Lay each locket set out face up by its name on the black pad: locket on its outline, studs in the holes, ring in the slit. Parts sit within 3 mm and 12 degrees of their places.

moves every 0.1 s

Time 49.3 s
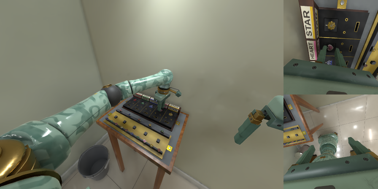C534 R574557276500600500585500447110e618515220 L532604366501600499434500425027e467556333 E532534

L490490488500483500500
L487494483500481500500
L486497480500481500500
L485499479500481500500
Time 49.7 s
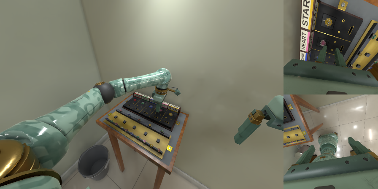C534 R574557276500600500585500447110e618515220 L527601360501600500456501410027e458554335 E532534

L485499479500481500500
L485499479499480500500
L485500479499480500500
L485500479499481500500
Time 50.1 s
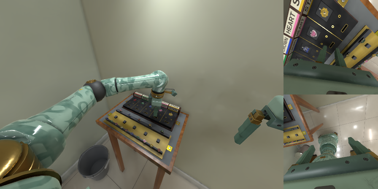C534 R574557276500600500585500447110e618515220 L521601351501600500483501401027e449552336 E532534

L485500479500481500500
L485499479500480500500
L485499479499481500500
L485500479499481500500
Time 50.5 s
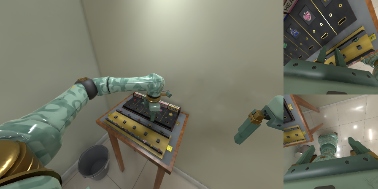C534 R574557276500600500585500447110e618515220 L514601342501600501511501401027e441549336 E532534

L485499479499481500500
L485499479499481501500
L485499479500481501500
L485500480500480500500
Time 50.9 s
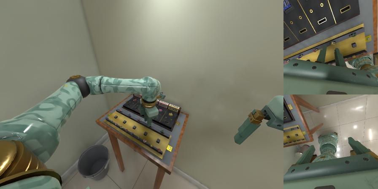C534 R574557276500600500585500447110e618515220 L508601334500600501539500408027e435546335 E532534

L485500480499481500500
L485499479499481500500
L485499479500481500500
L485500479500480500500
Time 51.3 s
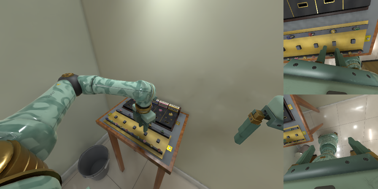C534 R574557276500600500585500447110e618515220 L502601325501600500563500422027e430544334 E532534

L485502480500481500500
L488505484499483500500
L492507488499485500500
L496506494500489500500
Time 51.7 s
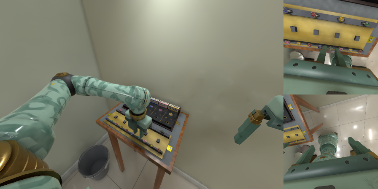C534 R574557276500600500585500447110e618515220 L497603319501600500581499441027e426543333 E532534

L498505498500494500500
L499503499
L500501499500499500500
hold
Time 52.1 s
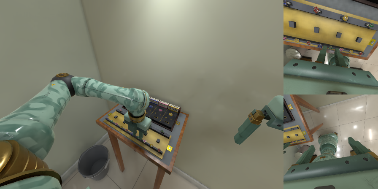C534 R574557276500600500585500447110e618515220 L497605318501600500584500446027e425544333 E532534

L500499500
hold
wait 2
L500503499
L500506499
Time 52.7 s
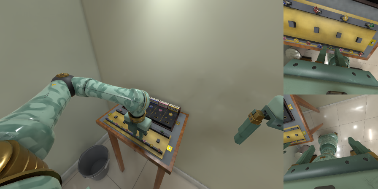C534 R574557276500600500585500447110e618515220 L497605318501600500584500446027e425544333 E532534

L500507500
L500506500
L500504499
hold
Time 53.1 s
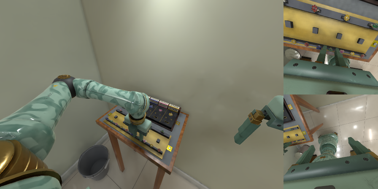C534 R574557276500600500585500447110e618515220 L497608318501600500584500446027e426545333 E532534

hold
L499500500500500500483
hold
hold
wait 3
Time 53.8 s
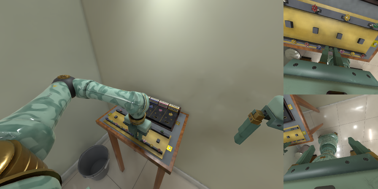C534 R574557276500600500585500447110e618515220 L497608318501600500584500446016e425546333 E532534

L500494500
L500487501
L501482506
L501482513
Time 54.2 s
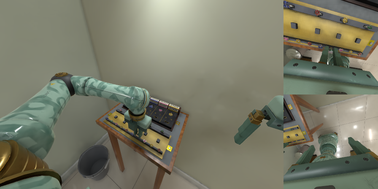C534 R574557276500600500585500447110e618515220 L497602320501600500584499446016e425543333 E532534

L501487525
L502493536
L503498544
L504499549
